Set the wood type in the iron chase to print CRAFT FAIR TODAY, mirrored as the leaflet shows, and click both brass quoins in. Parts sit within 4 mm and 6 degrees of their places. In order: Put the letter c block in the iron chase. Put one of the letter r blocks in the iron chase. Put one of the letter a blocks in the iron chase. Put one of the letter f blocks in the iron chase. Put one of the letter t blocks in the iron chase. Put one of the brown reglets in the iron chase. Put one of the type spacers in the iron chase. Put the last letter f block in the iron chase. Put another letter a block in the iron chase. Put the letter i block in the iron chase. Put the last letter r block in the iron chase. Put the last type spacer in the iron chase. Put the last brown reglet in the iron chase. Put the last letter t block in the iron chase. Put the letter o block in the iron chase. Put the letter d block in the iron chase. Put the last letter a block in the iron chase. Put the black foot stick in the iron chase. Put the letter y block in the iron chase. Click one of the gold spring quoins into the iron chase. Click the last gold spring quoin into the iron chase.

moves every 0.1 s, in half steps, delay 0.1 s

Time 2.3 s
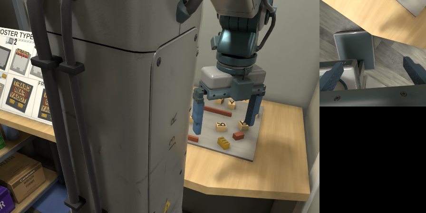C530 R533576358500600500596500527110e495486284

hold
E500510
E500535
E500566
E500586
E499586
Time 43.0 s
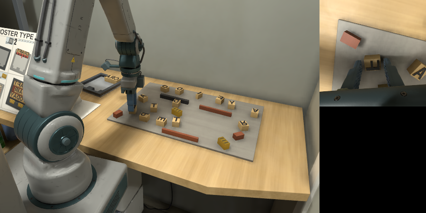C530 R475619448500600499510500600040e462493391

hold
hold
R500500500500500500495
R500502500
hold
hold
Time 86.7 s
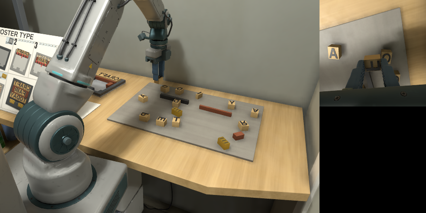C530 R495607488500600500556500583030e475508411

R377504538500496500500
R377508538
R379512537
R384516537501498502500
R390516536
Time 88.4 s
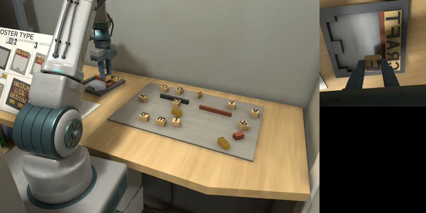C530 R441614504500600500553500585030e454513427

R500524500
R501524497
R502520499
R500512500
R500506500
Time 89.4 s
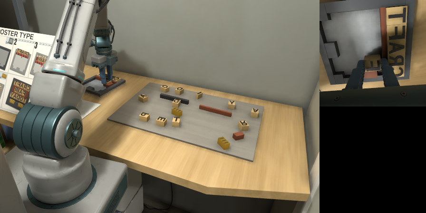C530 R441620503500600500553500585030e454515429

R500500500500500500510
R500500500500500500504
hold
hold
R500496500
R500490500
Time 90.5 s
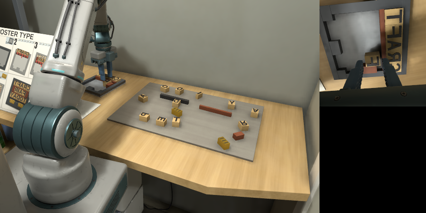C530 R442614503500600500554500584040e454513427

R524476481500530500500
R536486470500544500500
R546494462500556500500
R552498457500564500500
R554500453500566500500
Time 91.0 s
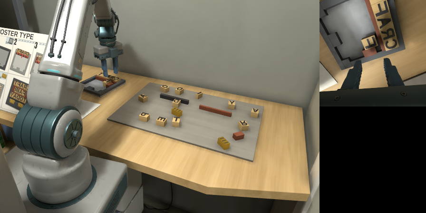C530 R449609497500600500577500564040e454507420

R555500455500566500500
R555500455500568500500
R553500456500568500500
R554502453500568500500
R554504453500566500500
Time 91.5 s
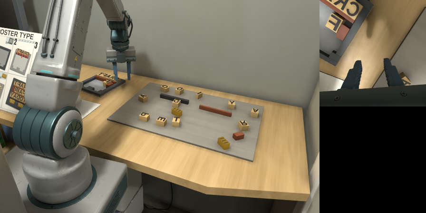C530 R463609486500600500600500508040e455501412

R555508455500566500500
R553510456500566500500
R552512457500564500500
R544512463500556500500
R536512470500544500500
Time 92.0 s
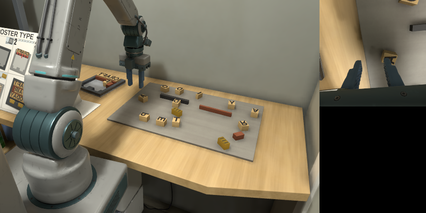C530 R477611474500600500587500450040e456499407

R525510480500530500500
R514506488500516500500
R504504495500506500500
hold
hold
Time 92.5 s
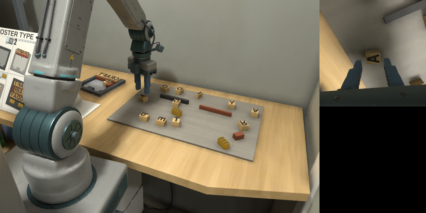C530 R483613469500600500572500431040e456498406

hold
R500508500500502500500
R500516500
R500522500
R500524500
R500520500
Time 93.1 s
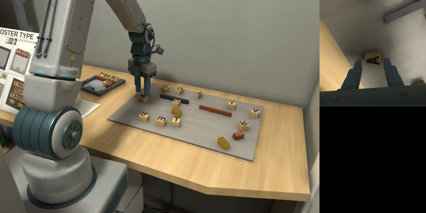C530 R483616469500600500572500430040e457499408

R500514500
R500508500
hold
hold
R500500500500500500495
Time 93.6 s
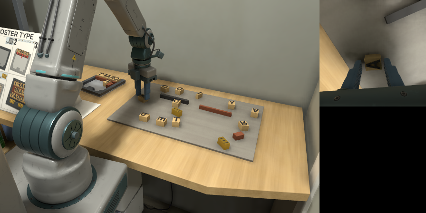C530 R483620469500600500572500430040e458500409

hold
R500500500500500500491
hold
hold
hold
R500494500500500500496
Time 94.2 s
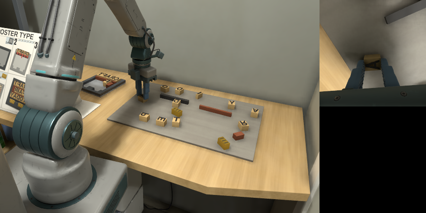C530 R483620469500600500572500430030e458500409

R500484500
R499470498
R500460500500502500500
R496456505500506500500
R488458511500512500500
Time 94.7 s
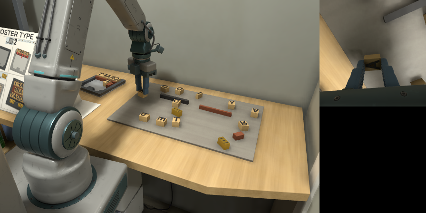C530 R483613470500600500571500429030e456499406

R469466523500524500500
R452476537500538500500
R435490553500552500500
R425498563500562500500
R418502568500568500500
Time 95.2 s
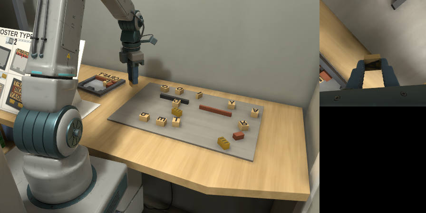C530 R472607478500600500545500411030e450498407

R415504570501570502500
R415508570501572502500
R417512569500572500500
R418516566502568499500
R423518564502564499500
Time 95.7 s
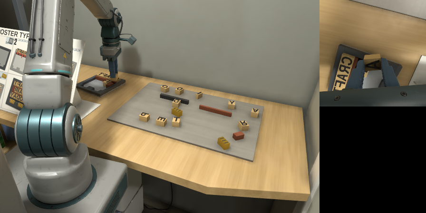C530 R449609496500600499483499401030e439505419

R437516552503554501500e467534536
R453514539501542502500
R472510524501526502500
R486506512500512500500
hold
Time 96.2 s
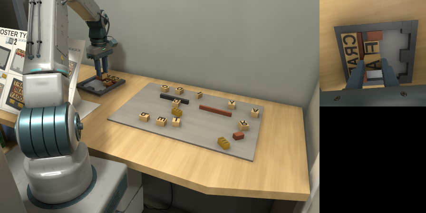C530 R436612507500600500448500415030e430513428

hold
hold
R500500500
R500502500
R500508500
R499516498
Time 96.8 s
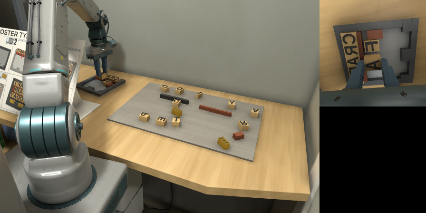C530 R436613507500600500447500415030e429514428

R499522498
R502526499
R503524501
R500520500
R500512500
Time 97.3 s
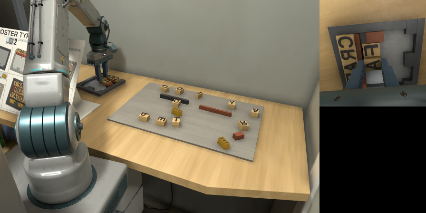C530 R436619507500600500447500415030e429516430

R500506500
R504502498
hold
R504500498
hold
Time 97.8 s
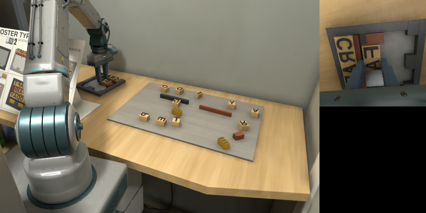C530 R436620506500600500447500415030e429516430

hold
hold
R500500500500500500510
R500500500500500500504
hold
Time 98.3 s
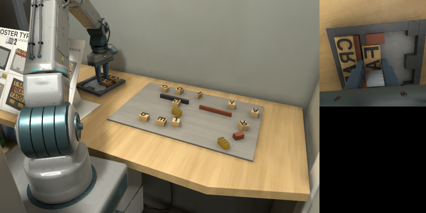C530 R436620506500600500447500415038e429516430

hold
R500496500
R499490498
R500480500
R502470499
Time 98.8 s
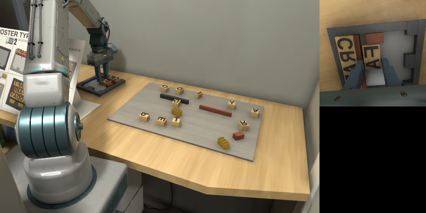C530 R437619506500600500447500415034e429516430

R504462498500498500506
R509460495500494500500
R522466495500482500500
R540476490500468500500
R557486483500454500500
